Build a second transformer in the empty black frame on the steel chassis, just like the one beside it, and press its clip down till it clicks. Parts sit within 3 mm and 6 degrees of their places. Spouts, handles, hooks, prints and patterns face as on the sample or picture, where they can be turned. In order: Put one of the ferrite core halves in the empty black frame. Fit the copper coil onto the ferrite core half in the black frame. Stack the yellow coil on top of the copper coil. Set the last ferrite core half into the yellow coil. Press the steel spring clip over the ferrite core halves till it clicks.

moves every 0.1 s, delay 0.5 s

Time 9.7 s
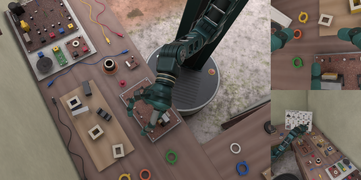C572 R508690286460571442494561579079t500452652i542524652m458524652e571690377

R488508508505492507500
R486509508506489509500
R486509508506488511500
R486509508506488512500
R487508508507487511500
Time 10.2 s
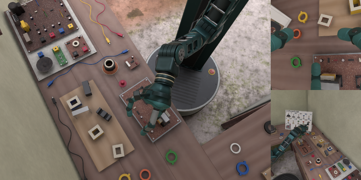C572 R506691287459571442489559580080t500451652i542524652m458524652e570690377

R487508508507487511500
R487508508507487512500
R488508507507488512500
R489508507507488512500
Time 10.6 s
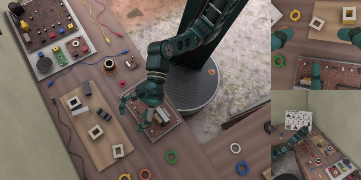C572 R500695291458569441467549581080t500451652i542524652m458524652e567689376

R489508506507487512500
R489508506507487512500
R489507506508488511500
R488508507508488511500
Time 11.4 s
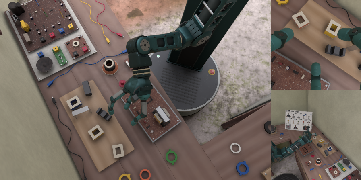C572 R490702297457567439425511565080t500451652i542524652m458524652e557688372

R486508508507489512500
R487509508507488512500
R486509508507489512500
R486509508507491510500
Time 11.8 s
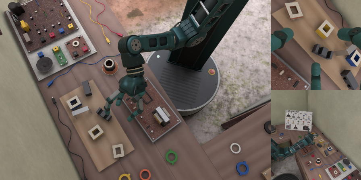C572 R485705300456565438414490550080t500451652i542524652m458524652e553686371

R487508508506492509500
R488508508504494506500
R489508507502497503500
R493505504501499502500
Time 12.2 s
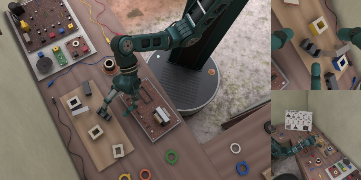C572 R478709304455563437410470533080t500451652i542524652m458524652e548685370

hold
hold
hold
hold
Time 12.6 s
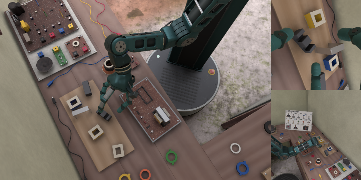C572 R473713307455563437411462525080t500451652i542524652m458524652e544684370

R496508495
R492517489
R490522486
R489522486
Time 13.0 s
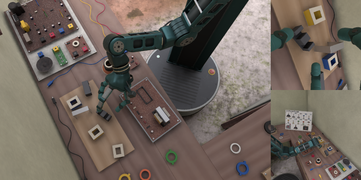C572 R473713307455563437411461524080t500451652i542524652m458524652e544684370

R491519488
R494514491
R498507496
hold
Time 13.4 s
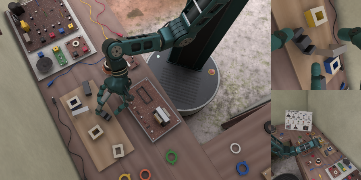C572 R471719303455563437411461524080t500451652i542524652m458524652e542682368

hold
hold
Rt500503500i498499500m502499500
Rt500508500i493496500m507496500
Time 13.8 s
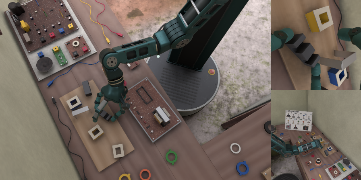C572 R468725299455563437411461524080t500451652i542524652m458524652e539681366

Rt500512500i490494500m510494500
Rt500503500i496498500m504498500
Rt500509498i488493497m514492497
Rt500520494i476486490m527484490
R500499500t500528490i470483485m535480484
R502492501i480488490m533481485
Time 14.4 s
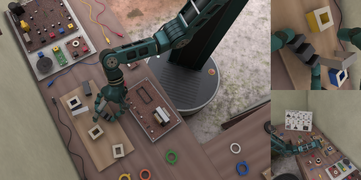C572 R468725299455563437411461525071t500456652i538522652m462522652e539681366

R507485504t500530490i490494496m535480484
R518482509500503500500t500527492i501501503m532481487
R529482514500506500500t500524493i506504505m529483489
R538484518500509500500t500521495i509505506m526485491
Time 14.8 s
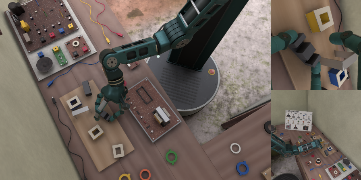C572 R468725299455563437411461525053t500458652i519511647m465520652e539681366

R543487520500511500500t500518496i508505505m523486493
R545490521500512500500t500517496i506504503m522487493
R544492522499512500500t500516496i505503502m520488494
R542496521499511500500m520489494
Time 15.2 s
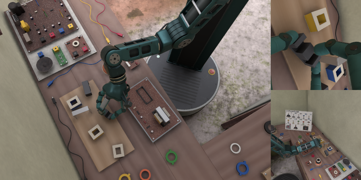C572 R473719302453563438412461527043t500459652i506503642m464521652e547684369

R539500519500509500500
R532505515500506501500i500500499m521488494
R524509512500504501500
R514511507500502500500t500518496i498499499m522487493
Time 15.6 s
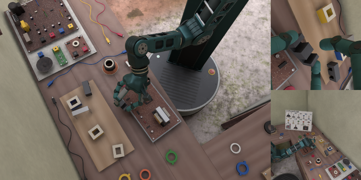C572 R493714312443563448418461543051t500459652i516509647m464521652e569689378

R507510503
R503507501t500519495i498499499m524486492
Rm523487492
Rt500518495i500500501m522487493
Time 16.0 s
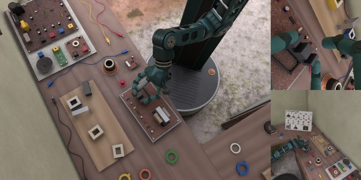C572 R507716320437563455424461551052t500459652i517510647m464521652e585689387

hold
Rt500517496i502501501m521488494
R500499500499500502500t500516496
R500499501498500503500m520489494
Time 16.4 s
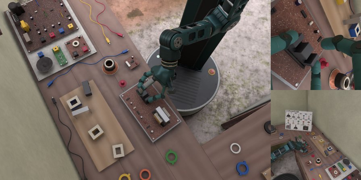C572 R509719321437563455424461552050t500459652i515509646m464521652e588688389

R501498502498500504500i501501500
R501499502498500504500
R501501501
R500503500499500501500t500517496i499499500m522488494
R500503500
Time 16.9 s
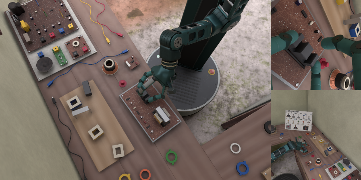C572 R509718321436561454425460552052t500459652i517510647m464521653e589688389

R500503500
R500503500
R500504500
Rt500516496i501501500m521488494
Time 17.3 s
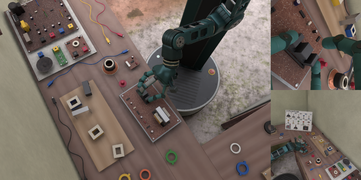C572 R509719321433557452426458553052t500459652i517510647m464521653e591687391

R500500500t500515496m520489494 B500500500
hold
hold
hold
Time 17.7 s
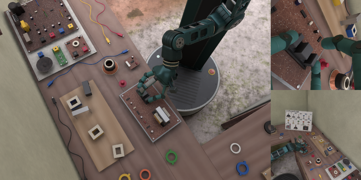C572 R510720321433557452426458553051t500459652i516509647m464521653e592687391

hold
hold
Rt500514497i501501501m519490495
Rt500507499i501500500m509495498
